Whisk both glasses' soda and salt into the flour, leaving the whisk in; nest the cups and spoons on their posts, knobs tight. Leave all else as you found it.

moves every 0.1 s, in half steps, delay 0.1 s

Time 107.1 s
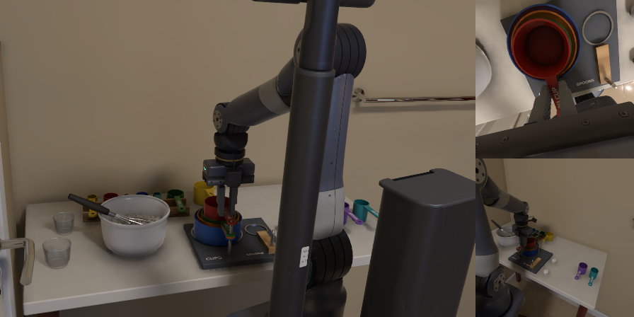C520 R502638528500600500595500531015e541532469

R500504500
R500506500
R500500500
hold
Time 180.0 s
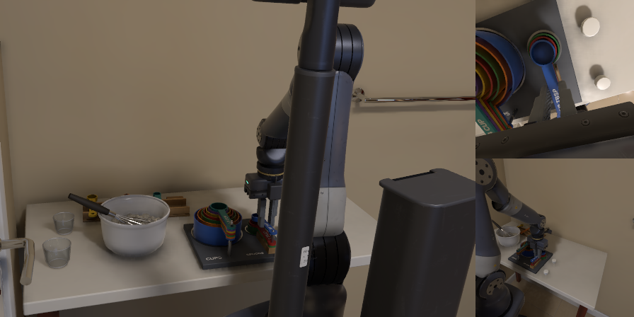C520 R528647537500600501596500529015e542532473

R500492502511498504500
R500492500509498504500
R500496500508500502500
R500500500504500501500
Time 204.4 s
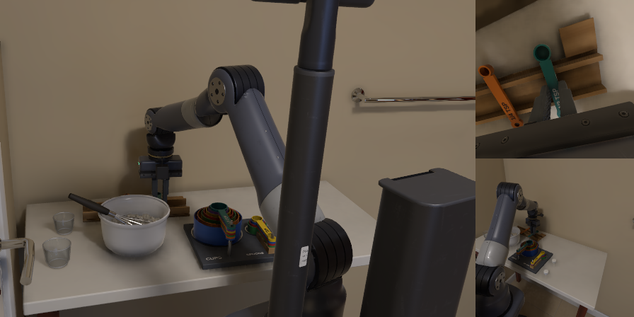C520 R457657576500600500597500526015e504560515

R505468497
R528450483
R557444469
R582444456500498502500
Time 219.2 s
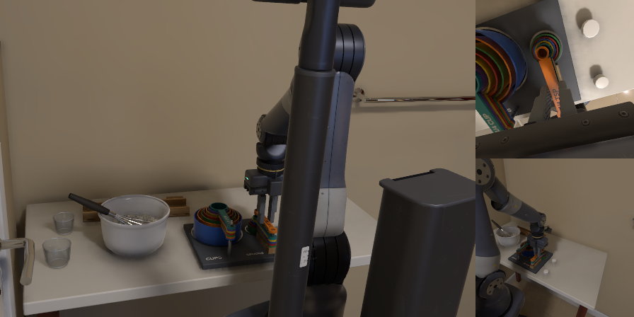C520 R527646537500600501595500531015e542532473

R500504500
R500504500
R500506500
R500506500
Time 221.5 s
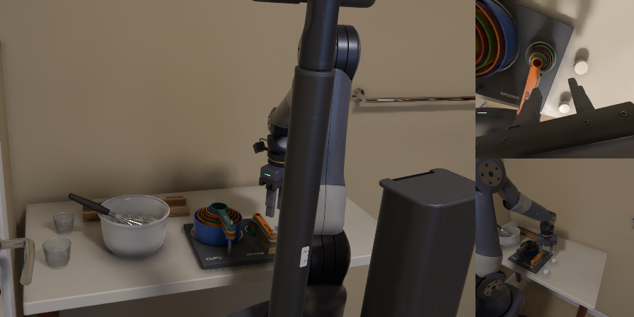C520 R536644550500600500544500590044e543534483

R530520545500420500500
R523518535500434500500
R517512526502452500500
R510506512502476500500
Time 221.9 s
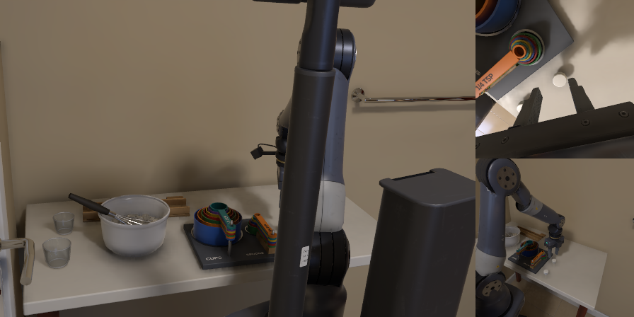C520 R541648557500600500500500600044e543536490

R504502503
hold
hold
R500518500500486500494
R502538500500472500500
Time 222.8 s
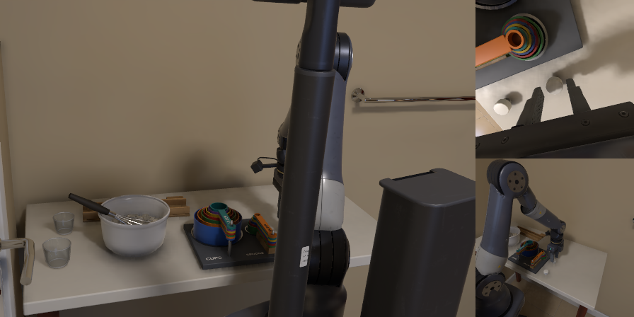C520 R542657559500600500475500597038e544539499

R500512498
hold
hold
R500500500500500500462
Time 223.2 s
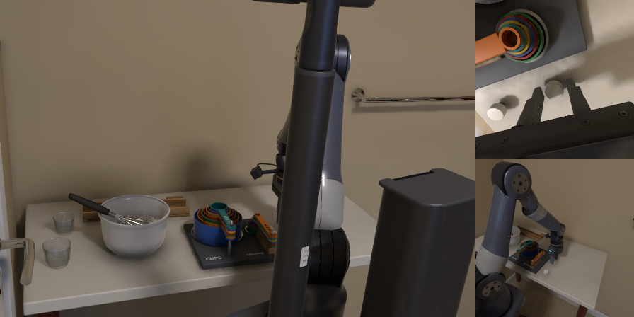C520 R542660559500600500475500597038e544539500

hold
hold
hold
hold
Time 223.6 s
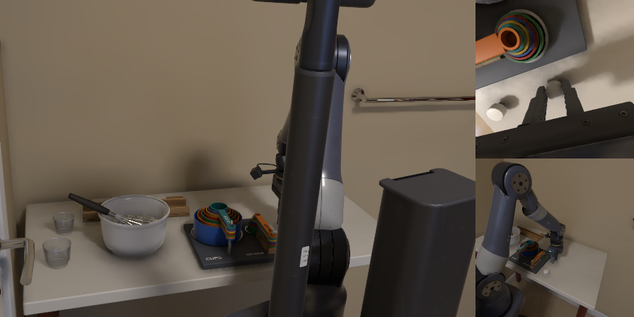C520 R541660559500600500474500597026e544539500

hold
R500486498
R499470494500494500500
R493452472500470500500
R484442446500440500500
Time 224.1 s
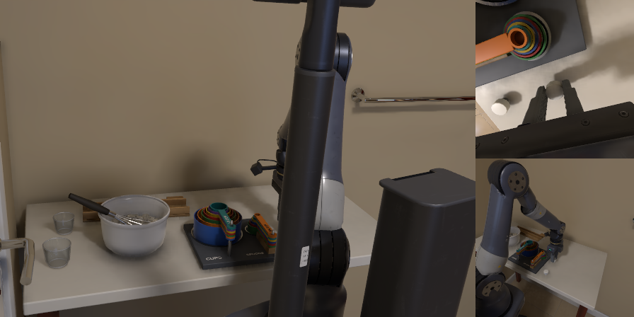C520 R541654556500600500466500594026e543537494

R475438421500416500500
R472442409500402500500
R472446405500394500500
R474448407498396502500
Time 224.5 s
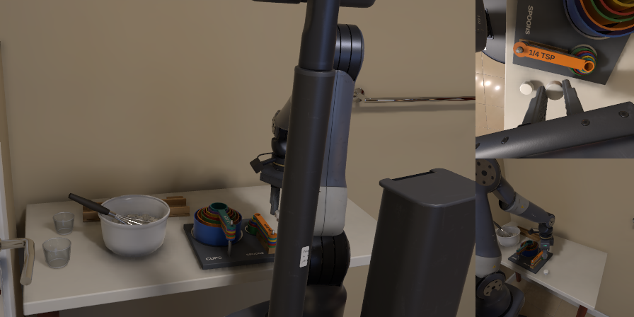C520 R536642541500600501419500558026e543532476

R477458424498414502500
R483468443498436502500
R490482469498466500500
hold
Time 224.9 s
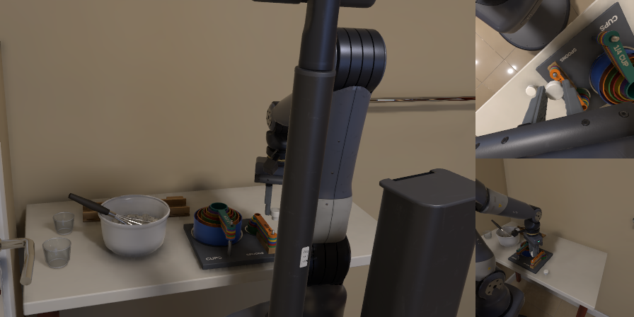C520 R531634525500600501400500503026e547532454

hold
hold
R502502500500500500500
R502504500
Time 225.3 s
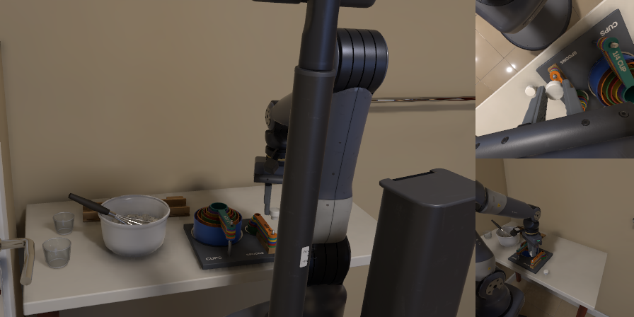C520 R531634525500600500400500503026e547532454

R502508500
R502510500
R500510500
R500510500
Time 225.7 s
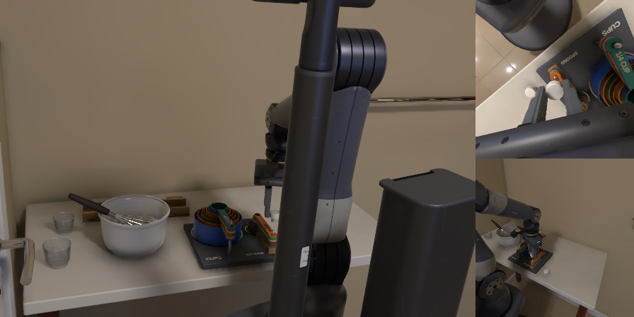C520 R531636525500600500400500503026e546532455

R500510500
R502510500
R502510500
R500510500
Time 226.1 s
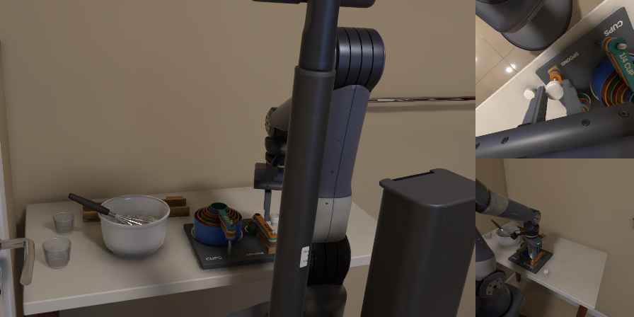C520 R531638525500600500400500503026e546532457

R500510500
R500510500
R500510500
R500508500
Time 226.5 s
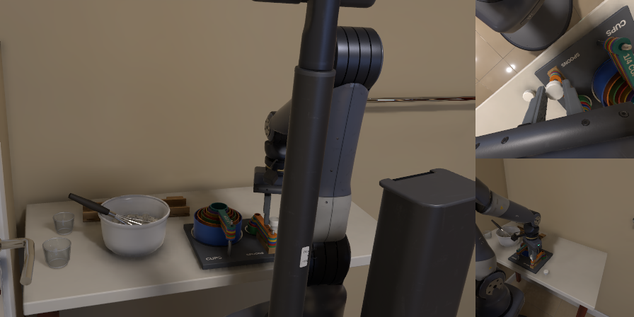C520 R531641525500600500400500503026e546531458

R502506500
R502504500
R500504502
R500506502
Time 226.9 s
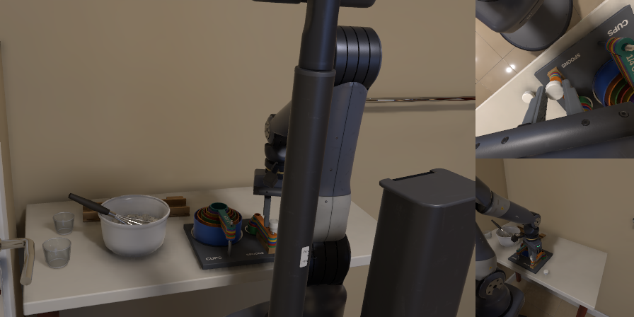C520 R531642525500600500400500503026e545531459

R500506500
R502504500
R502504500
R500502500
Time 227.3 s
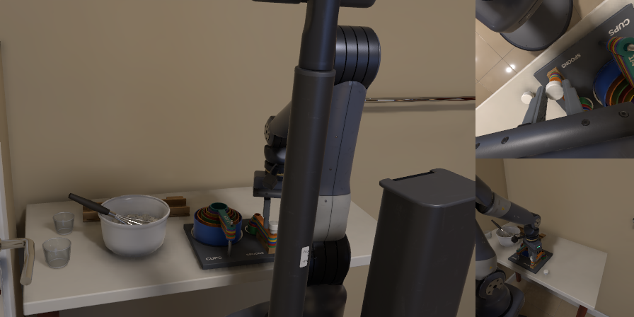C520 R531643525500600500400500503026e545531460

hold
hold
R500500500500548500500
R500500500500598500500
R500500500500616500500
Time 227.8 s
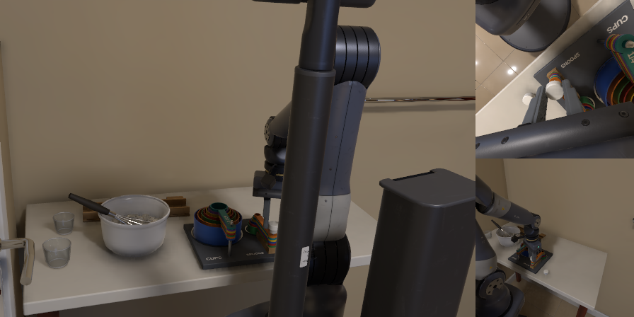C520 R531643525500600500404500527026e545531460

R500500500500618500500
R500500500500618500500
R500500500500618498500
R500500500500620498500
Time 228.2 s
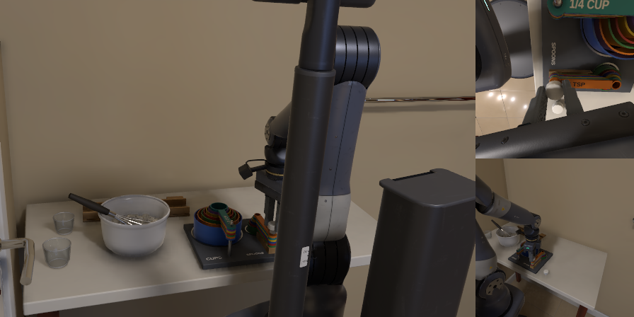C520 R531643525500600500460500592026e545531460

R500500500500618500500
R500500500500618500500
R500500500500618500500
R500500500500618500500
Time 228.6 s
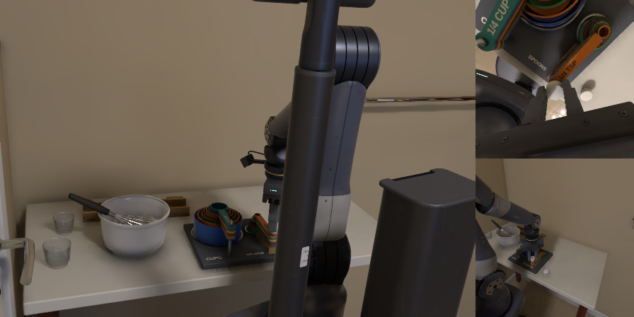C520 R531643526500600500546500589026e545531460

R500500500500620500500
R500502500500620500500
R500502500500618498500
R500502500498618498500
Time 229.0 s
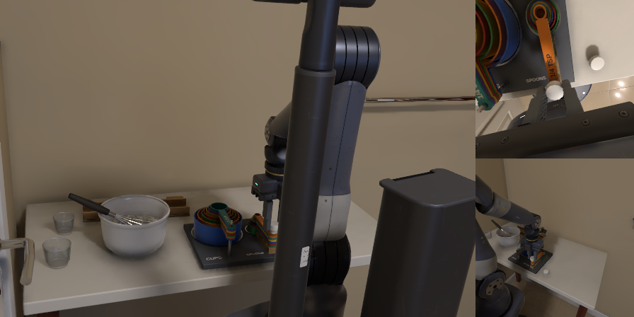C520 R531643526500600500598500521026e545531460

R500502500498620500500
R500502500500620498500
R500502500500618498500
R500502500500618498500
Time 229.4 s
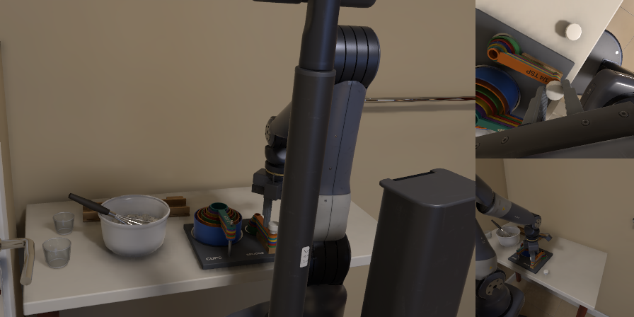C520 R531643526500600500584500445026e545531460

R500502500498618498500
R500502500498618500500
R500502500500620500500
R500502500498618500500
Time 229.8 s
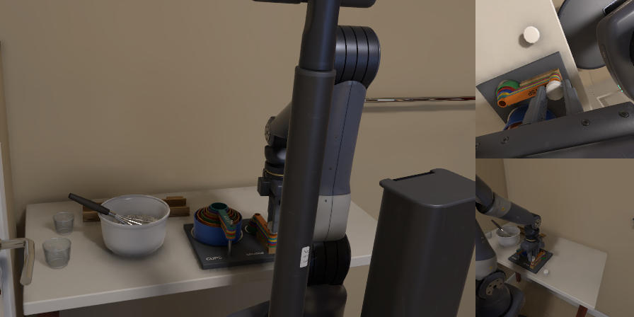C520 R531643525500600500499500400026e545531460

R500502500498618500500
R500502500500620498500
R500502500500612500500
R500502500500570500500
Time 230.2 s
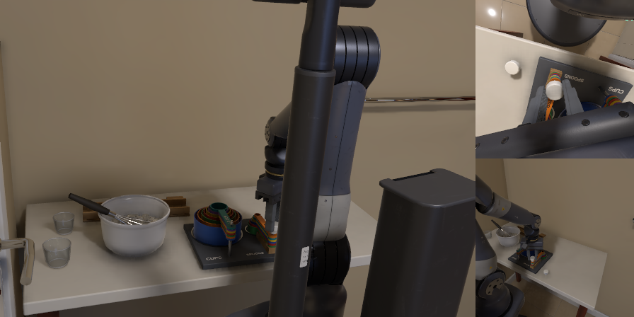C520 R531643525500600500430500429026e545531460

hold
hold
hold
R500502500500500500510
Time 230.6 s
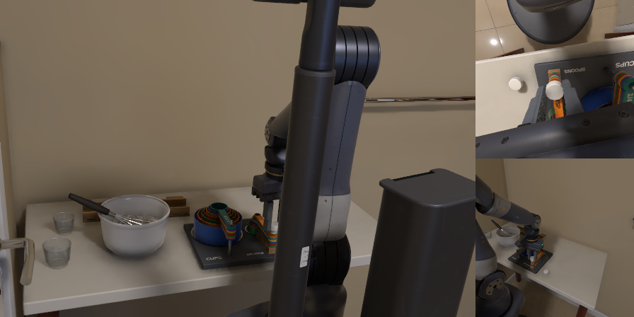C520 R531643525500600500411500454026e545531460

R500502500500500500509
hold
hold
R502498500500474500500
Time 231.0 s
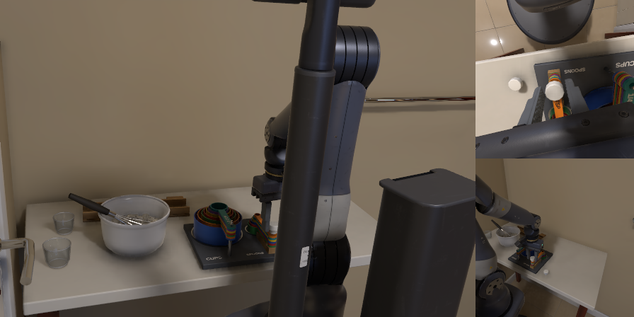C520 R531643525500600500411500454035e545531460

R502498500500426500500
R500500500500392502500
R500500500500382502500
R502500500500384500500
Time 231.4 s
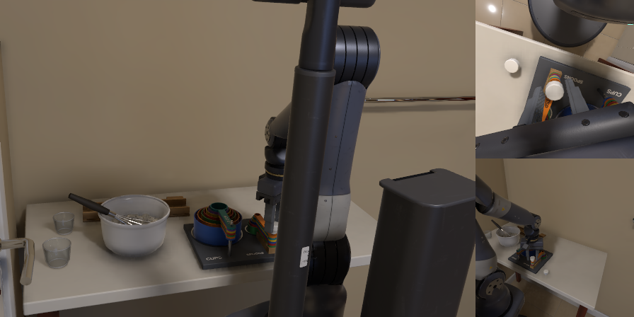C520 R531643525500600500461500408035e545531460

R500500500500384500500
R500500500500382500500
R500500500500380502500
R500500500500380502500
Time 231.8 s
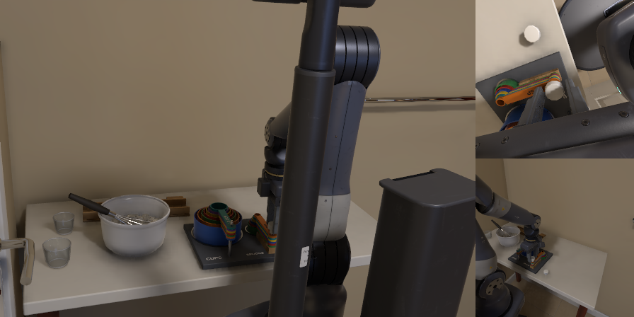C520 R531643525500600500546500411035e545531460

R502500500500382500500
R502500500500382500500
R500500500500382500500
R500500502500384500500
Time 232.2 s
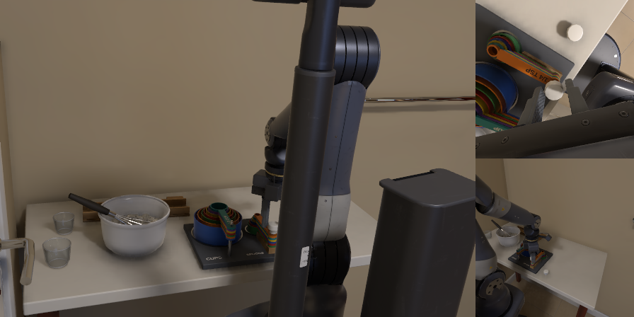C520 R531643525500600500598500480035e545531460

R500500500498382500500
R502498500498382502500
R502498500500382502500
R500500500500382502500
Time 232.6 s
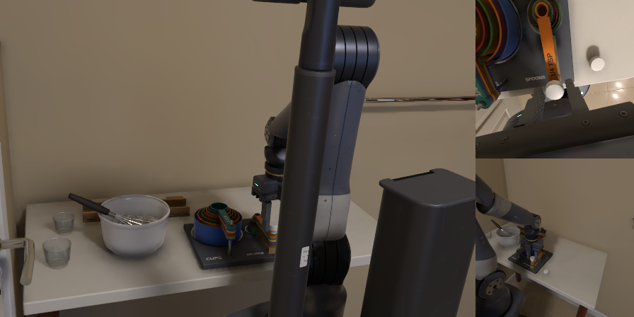C520 R532643525500600500577500563035e545531460

R500500500500382500500
R500500500500380500500
R500500500500382502500
R500500500500384502500
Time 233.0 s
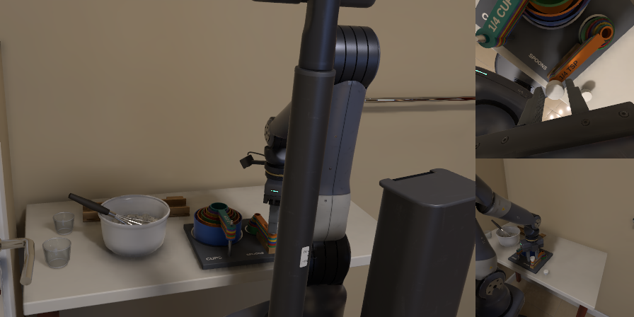C520 R531643525500600500500500600035e545531460

R502500500500382500500
R502500500500380500500
R500500500500382502500
R500500500500382502500
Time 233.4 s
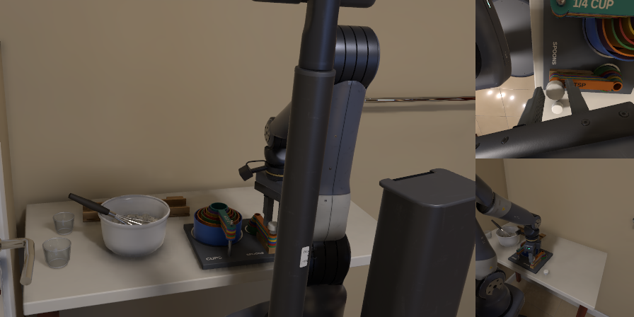C520 R531643525500600500423500563035e545531461

R500500500500382502500
R500500500500408500465
R502498500502456500500
hold
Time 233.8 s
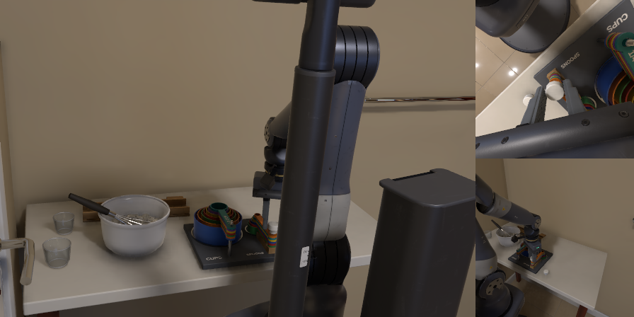C520 R531643525500600500400500505027e545531460

hold
R502498500500528500500
R502498500500574500500
R502498500500608500500
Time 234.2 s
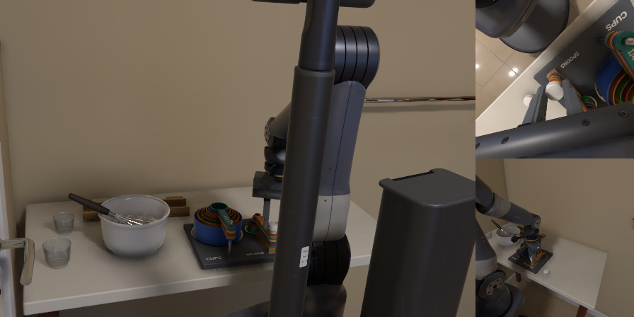C520 R531643525500600500404500528026e545531460

R502498500500620500500
R502498500500620500500
R502498500500620498500
R502498500500620498500
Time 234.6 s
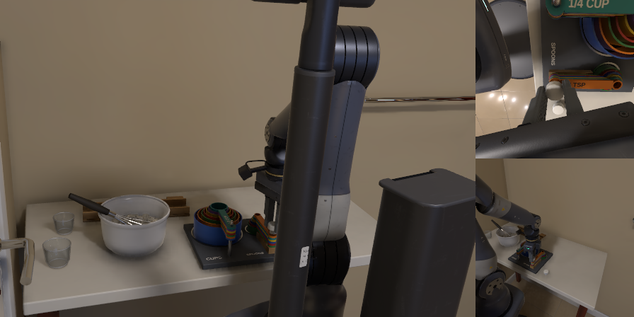C520 R531643525500600500451500587026e545531460

R502500500500622500500
R502500500500622500500
R502500498500620498500
R502500498498618498500
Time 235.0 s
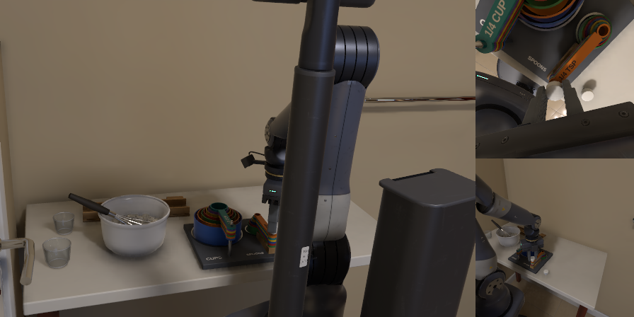C520 R531643526500600501548500588026e545531460

R502500498498620498500
R502500498500618498500
R502500498500618498500
R502500498498618498500
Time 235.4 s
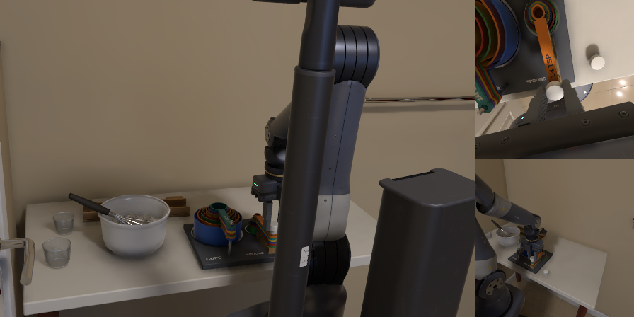C520 R531643526500600500596500529026e545531461

R502500498498618498500
R500500498500620498500
R500500498500618498500
R500500498498620498500
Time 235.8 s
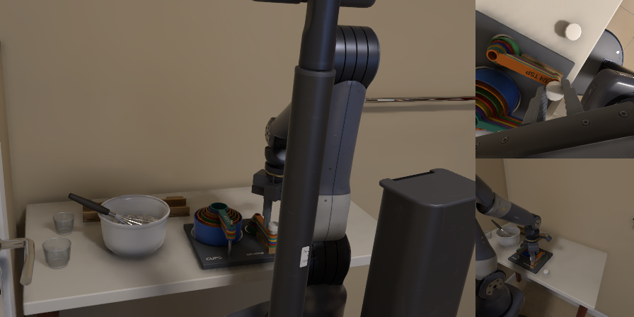C520 R531643526500600501576501435026e545531460

R500500498498620500500
R500500498498620500500
R500500498498618500500
R500500500498618500500
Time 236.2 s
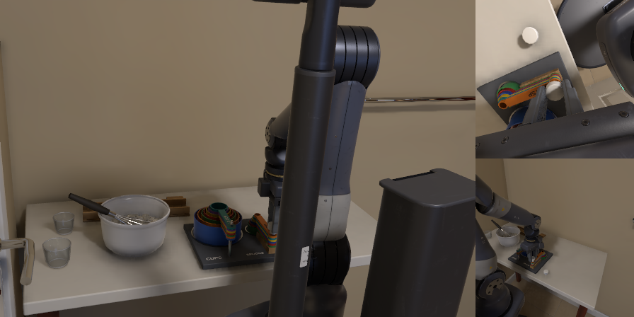C520 R531643525500600501497501400026e545531460

R500500500498618500500
R500500500498618500500
R500500500498620500500
R500500500498594500500
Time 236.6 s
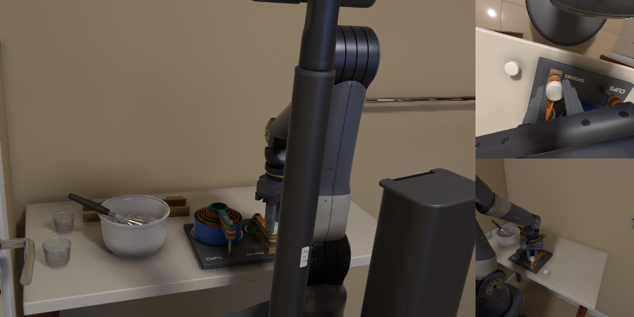C520 R531643525500600500421500439026e545531460

R500500500498546500500
hold
hold
R500500500500500500510
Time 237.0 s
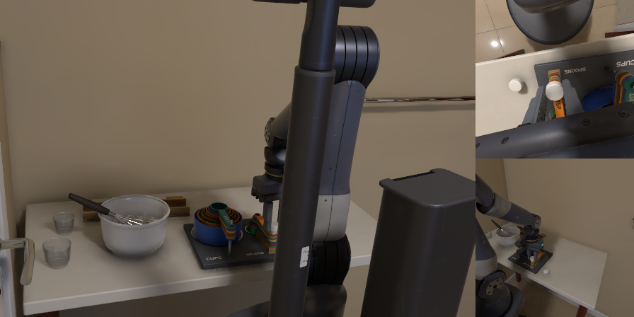C520 R531643525500600500410500456026e545531461

R500500500500500500509
hold
hold
R502500500500492502500
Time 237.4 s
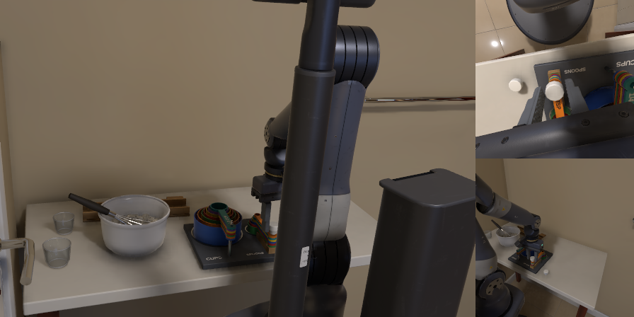C520 R531644525500600500410500456035e545531461

R502500500500450502500
R500498500500406500500
R500498500500386500500
R500500500500384502500
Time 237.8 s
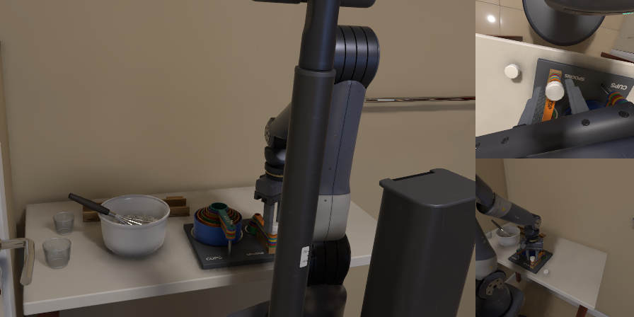C520 R531643525500600500440500420035e545531461

R500500500500384502500
R500500500500382500500
R502500500500382500500
R502500500500382502500
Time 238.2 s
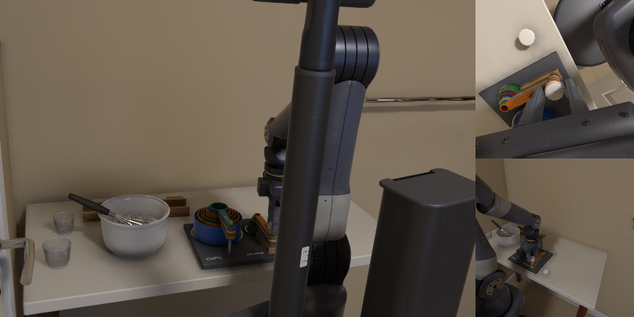C520 R531643525500600500534500406035e545531461

R500500500500382502500
R500500500500380500500
R500500500500380500500
R500500500500382502500
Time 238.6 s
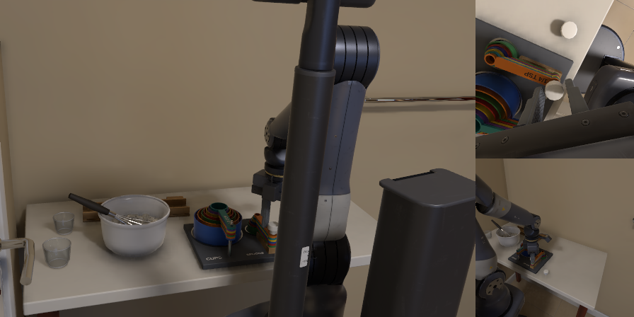C520 R531643525500600500590500457035e545531461

R502500500500382502500
R502500500500382500500
R500498500500382500500
R500498500500382500500
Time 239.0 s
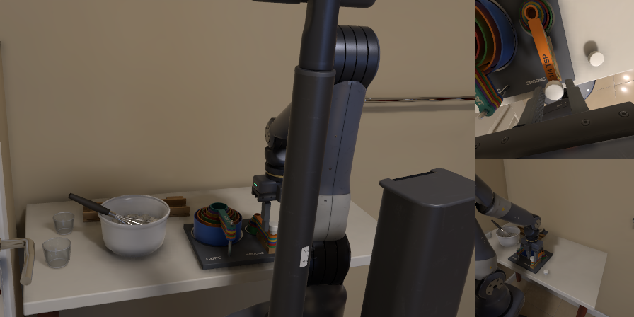C520 R531643525500600500585500552035e545531460

R500500502500380500500
R500500500500380500500
R502500500500382502500
R502500500500382502500
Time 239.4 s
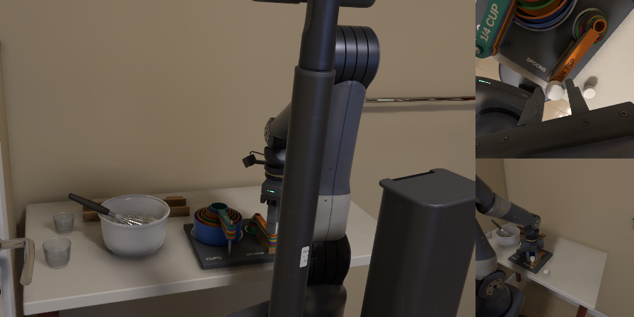C520 R531643525500600500513500599035e545531460

R500500500500382500500
R500500500500382500500
R500500500500380500500
R500500500500382500500
